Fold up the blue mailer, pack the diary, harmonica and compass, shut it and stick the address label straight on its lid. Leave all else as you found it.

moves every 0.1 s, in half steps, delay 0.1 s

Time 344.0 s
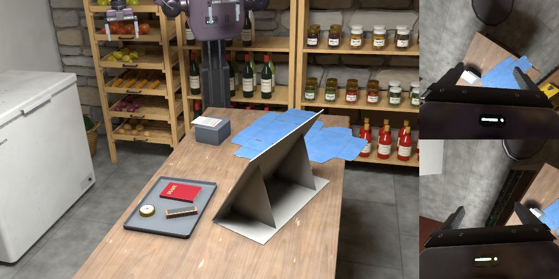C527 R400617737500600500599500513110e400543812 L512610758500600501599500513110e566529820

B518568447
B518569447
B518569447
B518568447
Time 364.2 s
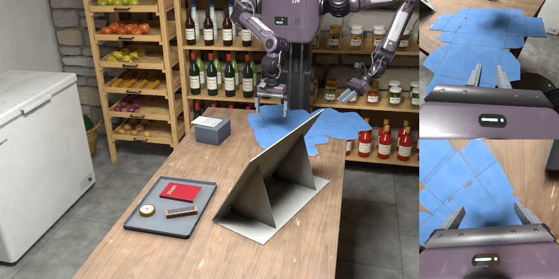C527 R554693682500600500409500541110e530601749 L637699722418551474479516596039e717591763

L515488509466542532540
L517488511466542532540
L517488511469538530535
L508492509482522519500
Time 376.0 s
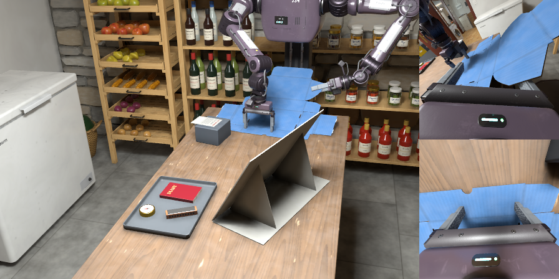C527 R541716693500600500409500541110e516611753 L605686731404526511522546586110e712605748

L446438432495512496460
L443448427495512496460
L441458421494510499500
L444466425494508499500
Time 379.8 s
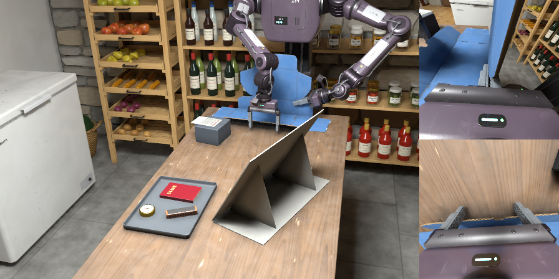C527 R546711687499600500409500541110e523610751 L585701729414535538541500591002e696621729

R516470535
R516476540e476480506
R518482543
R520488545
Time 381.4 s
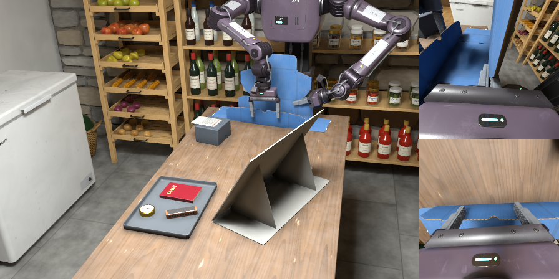C527 R548704700510599496409510541099e502606759 L585701729414534539541500591002e695621729

R431502497485500469460
R434504509486500471460
R436504516486500471460e441512563
R438506522487500470460
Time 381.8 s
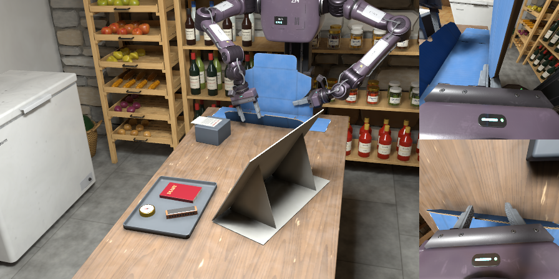C527 R533705698531594486414534539062e486608772 L585701729414535538541500591002e696621729

R437504524487500470460
R437504524486502471467
R437506527486502471500
R436508534489500472500
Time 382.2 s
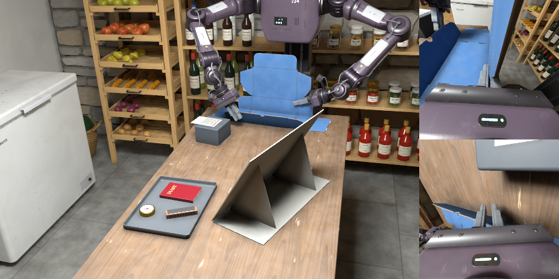C527 R519706702551583477424556534004e476612786 L585701729414535538541500591002e696622729

R444508542489500476500
R473504554493500486500
R505500566
R527498566
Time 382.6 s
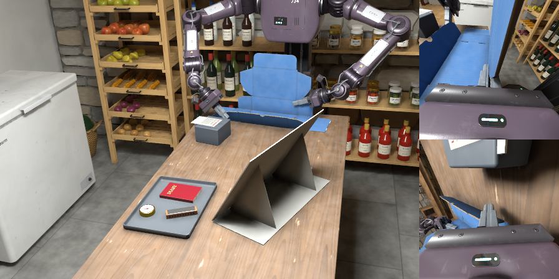C527 R508708711564571471435570529000e471615798 L585701729414535538541500591002e696622729

R538500561
R550500551
R560502540
R564500518
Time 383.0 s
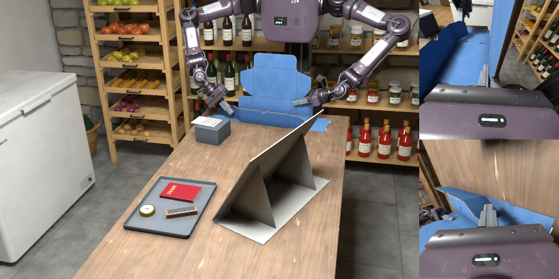C527 R515707724564571470435570529000e468615810 L585701729414535538541500591002e696622729

R567500497e506506477
R563498473
R551498454
R535498441
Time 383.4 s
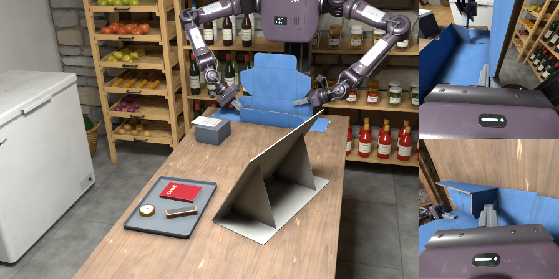C527 R529708724564571471435570529000e469616807 L585701729414535538541500591002e695622729

R522498438
R510498460
R501498487
hold
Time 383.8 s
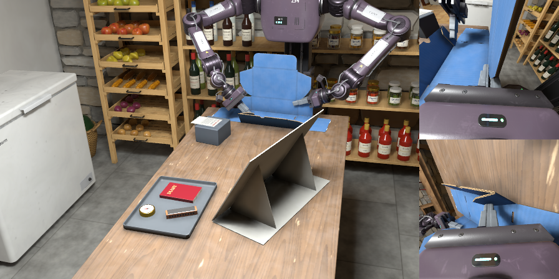C527 R535708712564571471435570529000e473618796 L585701729414534538540500592002e696622729

hold
hold
hold
R500502500
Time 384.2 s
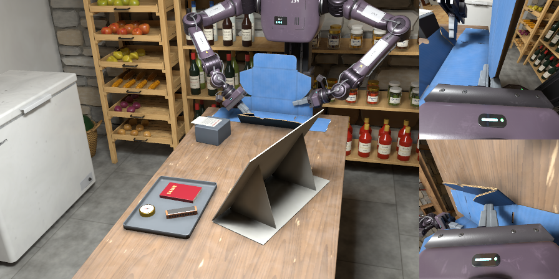C527 R534707712564571471435570529000e473618796 L585701729414535538540500592002e696622729

R499502498
hold
hold
hold
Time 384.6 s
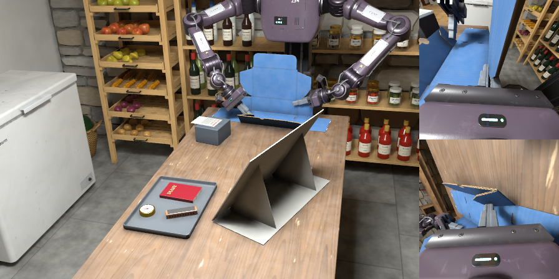C527 R534708712564571471435570529000e473619796 L585701729414535538540500592002e696622729

R490496540498500497500
R479494578498500494500
R465496592497500492500
R455496584495500492500
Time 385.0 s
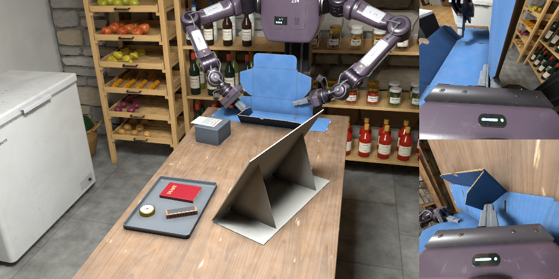C527 R531707722566569470437573529000e470618804 L585701729414534538540500591002e696622729

R447496576495500489500
R443494571495500489500
R443496573495500489500
R451498578495498489500
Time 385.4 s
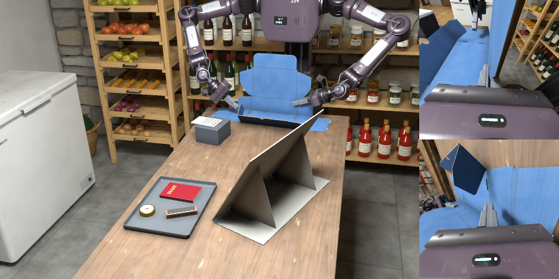C527 R519706739571562467443578526000e466614821 L585701729414535538540500592002e696622729

R471500584497498492500
R493502588498500494500
R523502583
R549504571
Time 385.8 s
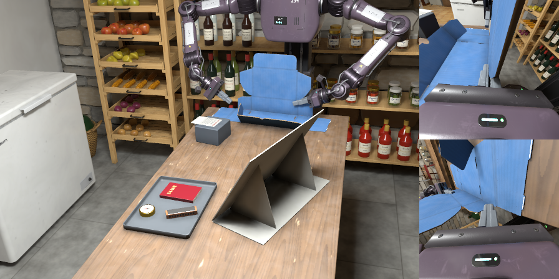C527 R514707757574557466448582524000e467610835 L585701729414535538540500592002e696622729

R570504526
R573504481e496512472
R540504452e494516454
R502502444e495516453
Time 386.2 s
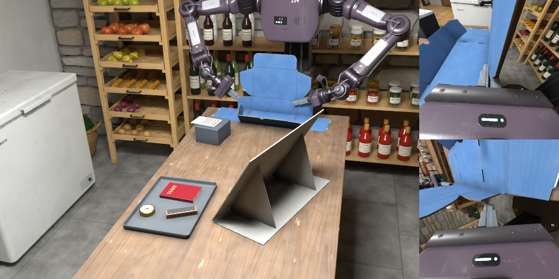C527 R528708760575557466448582524000e467610838 L585701729414535538540501592002e696622729

R490502444502498499500
R497500445503494498500
R510498446506490498500
R524498449508488497500
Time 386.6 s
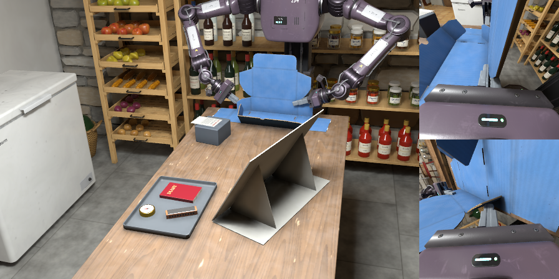C527 R527708748576557470448582524000e466614827 L585701729414535537539501592002e696622729

R538498456508486497500
R547498467508486497500
R555498481509486496500
R559498495509486496500
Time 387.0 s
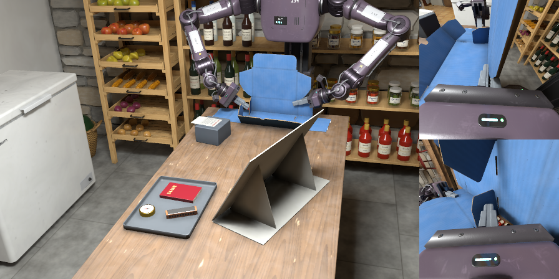C527 R535708739580557482448582524000e468618813 L585701729414534537540500592002e696622730

R561498510508486495500
R555500522507488496500
R535500520506492498500
R508494509504498502500
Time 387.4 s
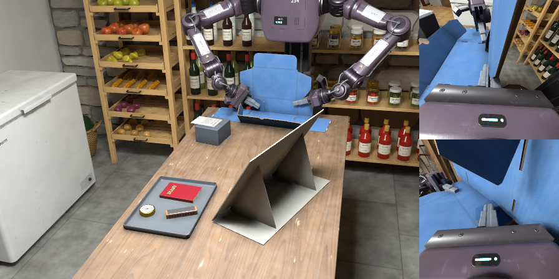C527 R547708741583555494448582524000e470620804 L585701729414534538541501591002e696621729

R478468500509500521500e492460491
R455442494518500538500
R450436482522498545500
R453444476523498547540
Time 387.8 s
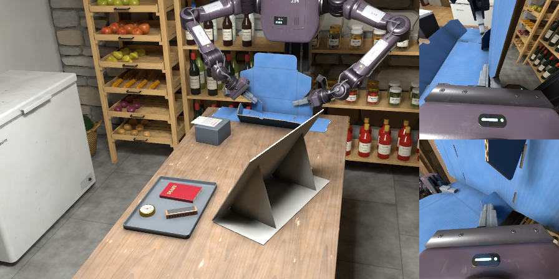C527 R541700740572570500434568531000e469613803 L585701729414534538541501591002e696622729

R456452466525498548540
R460458461526498547540
R464466459528496546540
R465478458530496545540e582446384
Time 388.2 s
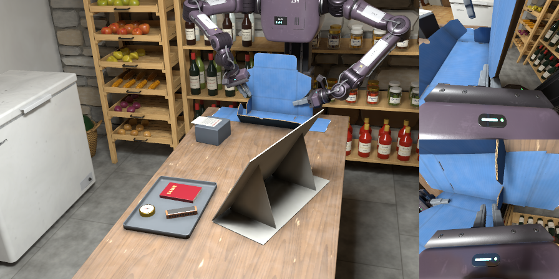C527 R532690732543589516415535539020e474601788 L585701729414534538541500591002e696622729

R470512458531498540529e606462381
R475544462532498531500e622500384
R489556479527498516500e611526413
R502556499520498501500e582538446
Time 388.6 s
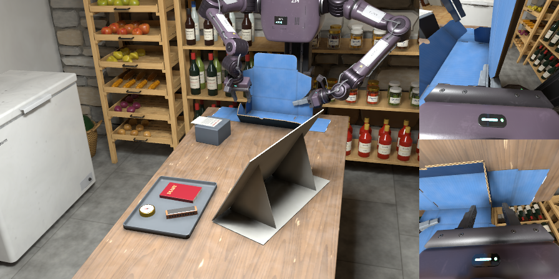C527 R526695724520590539409502542056e495594764 L585701729414534538541500591002e695622729

R505558511516498495500e565548465
R504556514514500493500
R508546516511500495500
R510534522505500497500
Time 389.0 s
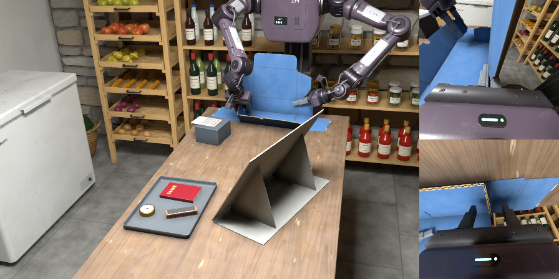C527 R527707725523584550409500541056e510604755 L585701729414534538541501591002e696622729

R512520533502500499500
R515508541
R517504544
R518504546500500500466
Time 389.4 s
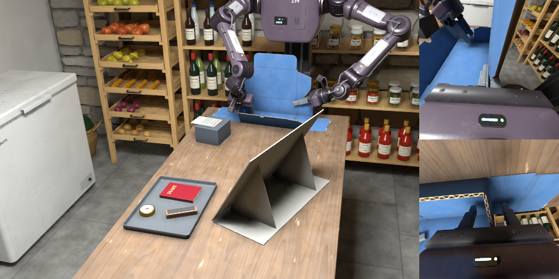C527 R531711731523583551409500541056e508607756 L585701729414535538541501591002e696621729

R518508543
R516510540
R510506527
R503500512499500498460
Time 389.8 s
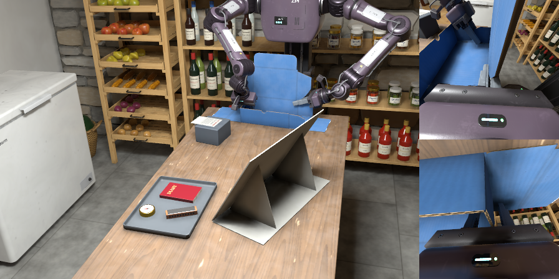C527 R534713740523583551409500541032e500607760 L585701729414535538541501591002e696621729

hold
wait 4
L499498503500500500500
hold
hold
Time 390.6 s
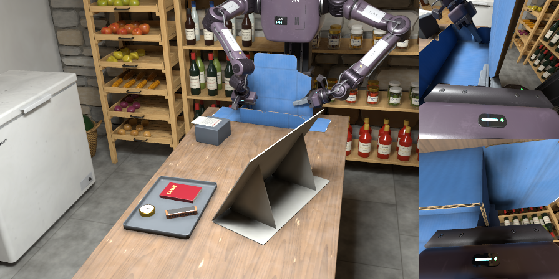C527 R534712740523583551409500541002e499607761 L585701729414534538541501591002e696622729

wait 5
L499498503500500500519
hold
hold
hold
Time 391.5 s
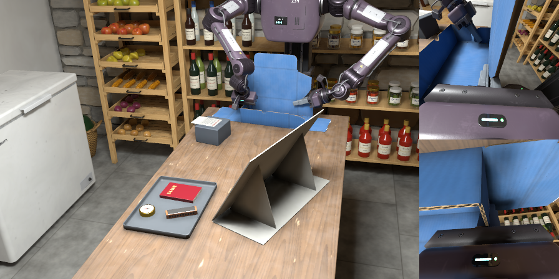C527 R534712740523583551409500541002e499607761 L585701729414534538541501591003e696621729

hold
L498500501
L504498499
L533486485502498499500
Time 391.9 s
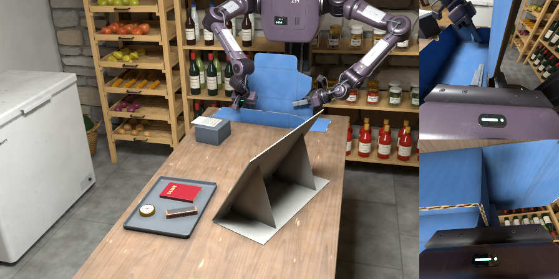C527 R535712740523583551409500541002e499607761 L585701729414534538541501591021e696621729

L567474471
L584470464507496496500
L585474469515492490500
L568486480527484482500
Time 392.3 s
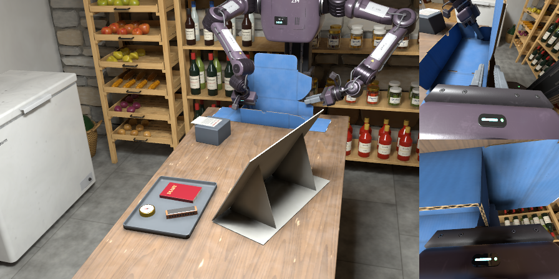C527 R535712740523583551409500541002e499607761 L600696722414535537538496592021e702615734

L548498490538478478500
L532506498543474474500
L524512504542474473500
L516514506542474473500
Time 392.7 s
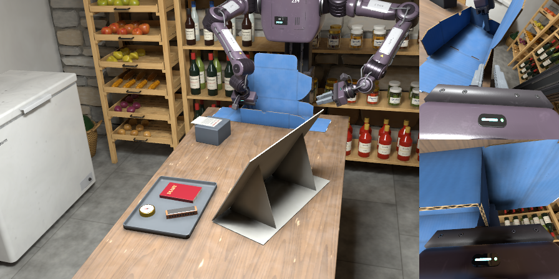C527 R535712740523583551409500541002e499607761 L610696720415540533518464591021e707610740

L512516507541474475500
L505516508541474475500
L499516510542476473478
L495516510542476473500
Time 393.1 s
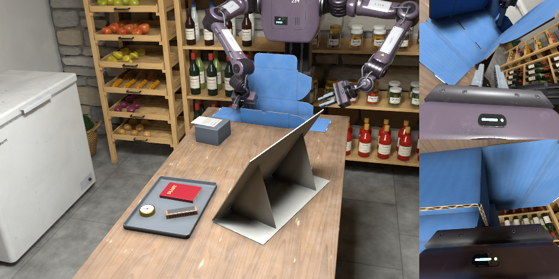C527 R534712740523583551409500541002e499607761 L613700721417547530492436576021e708609741

L492516513540474474500
L488518515542474473500
L485518514543474474500
L484516513541474475500
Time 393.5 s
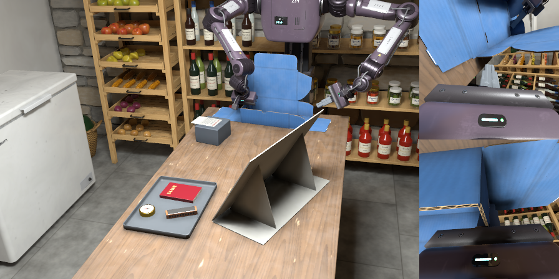C527 R534712740523583551409500541002e499607761 L611704723422554531464420548000e707610740

L484516513538476475500
L472512511523484485500
L460508505508494495500
L458504480e472518468
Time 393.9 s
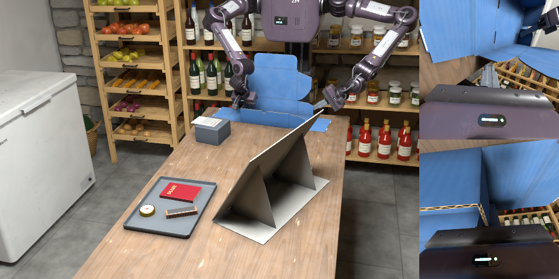C527 R534712740523583551409500541002e499607761 L606707726425557533448418523000e705614737

L459502455
L454498451502506499500
L446498461505512497500
L436498479508514495500
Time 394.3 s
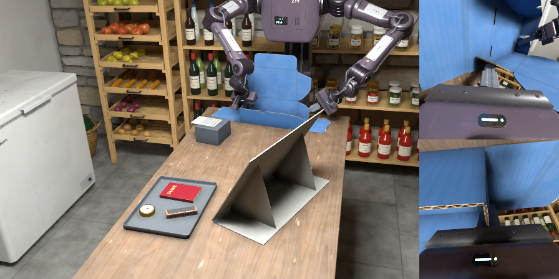C527 R534712740523583550409500542002e499607761 L596708717427557536448418523000e698618730

L430498498509516496500
L433498522511516495500
L441498538511516495500
L455498556509516496500
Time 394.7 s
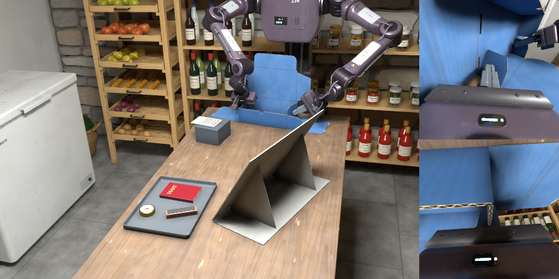C527 R534712740523583550409500542002e499607761 L582708718434556550447418523000e683624720

L471498565509516496500
L486500545505510497500
L498498511
L520496465492492495500
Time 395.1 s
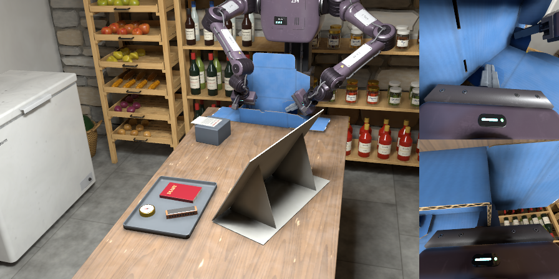C527 R534712740523583550409501540002e499607761 L577708727440555558448418524000e676626717

L544492425486484493500
L563492413481482493500
L570494416481484493500
L569494419482484495500
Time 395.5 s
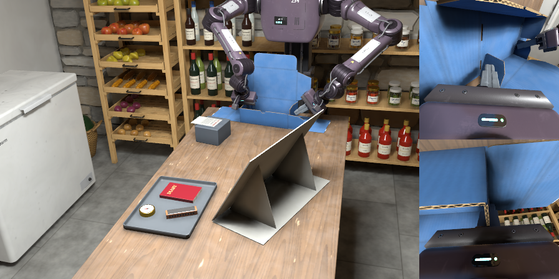C527 R534712740523583551409500541002e499607761 L587707712437563545442423526000e683622719

L565494417482484495500
L546496410485488495500e501482494
L520500403490492495500e469492475
L484502406493494497500e443504463
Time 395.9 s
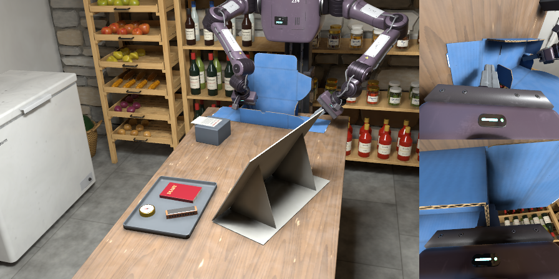C527 R535712740523583551409500541002e499607761 L599706692435570531436428529000e688617721

L453504421
L428504466
L419506515
L456502546
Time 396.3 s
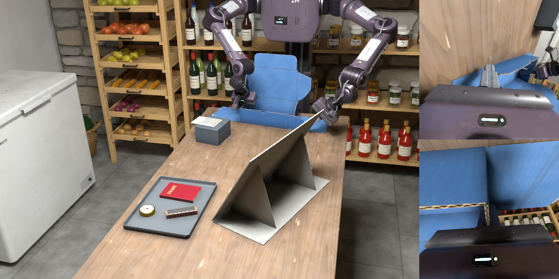C527 R534712740523583551409500541002e499607761 L588708679435571529435429529000e675619714

L500498558
L516498561
L508500564
L491500563
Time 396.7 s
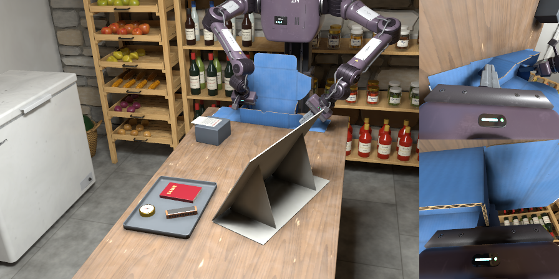C527 R534712740523583551409500541002e499607761 L587708691435571528435430529000e680620717

L477500560
L462498551
L451500539
L444500524
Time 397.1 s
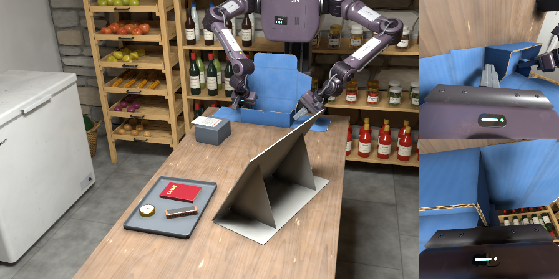C527 R534712740523583551409500541002e499607761 L581708702435571528435430529000e683621719

L438498512
L439498494
L446498483
L467498486
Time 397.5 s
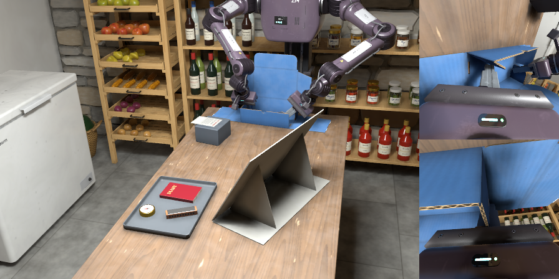C527 R534712740523583550409500542002e499607761 L568708703436571529435429529000e675625716

hold
hold
hold
hold
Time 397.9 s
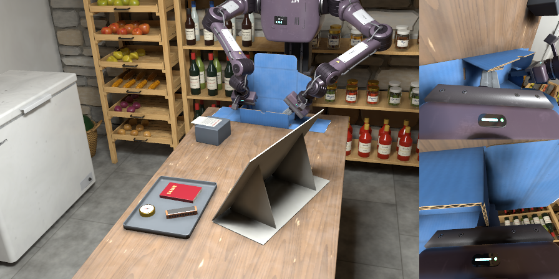C527 R534712740523583550409500541002e499607761 L565708701435571529435429529000e671625714

hold
L539490513
L579482522502502499500
L596474516503504498500
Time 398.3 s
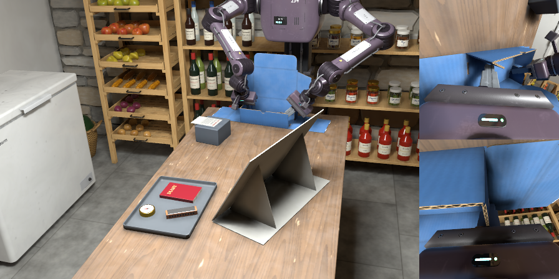C527 R534712740523583550409500541002e499607761 L571707703436571529435430529000e674624715

L595470502506508498500e550460518
L593470492509510496500
L592472487511510495500
R498502504497500492500 L594478486511512495500
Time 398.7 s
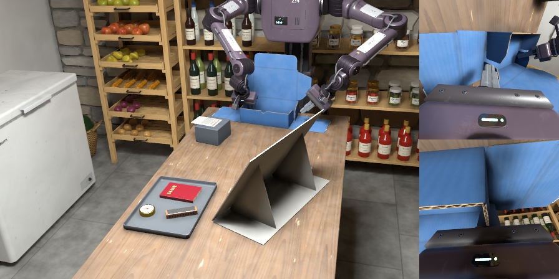C527 R535712740523583551409500541002e499607761 L592701702439571536435429529000e687617720

R498502504496500486500 L595482488511512495500
R496502505493500483500 L595490488512512497500
R496502505493500483500 L597498487512512497500
R498502504495500489500 L592510487511514495500
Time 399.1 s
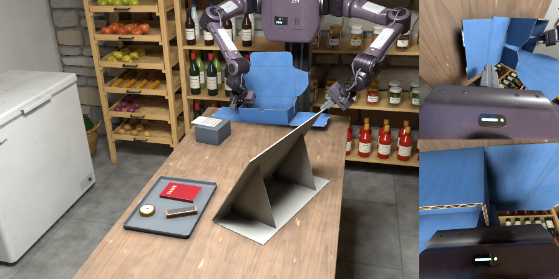C527 R534712740530583547409510541002e495607764 L614698699444569547436429528000e691612722

L583526491511514495500
L542554501508510497500
L494572513
L459552525502502499500
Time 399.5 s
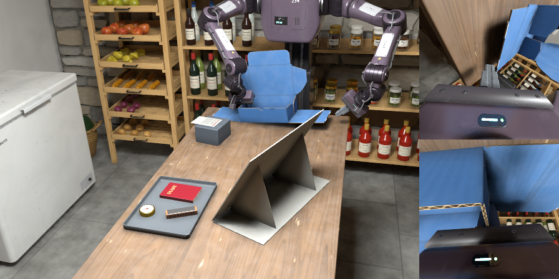C527 R534712740533583546410513541002e493607766 L627706698449566555437428528000e685613718

L442514528501502497500
R501502502501500502500 L449474524500504493500
R501502502504500507500 L463444520498504487540
R501502502505500508500 L465436516499504484540
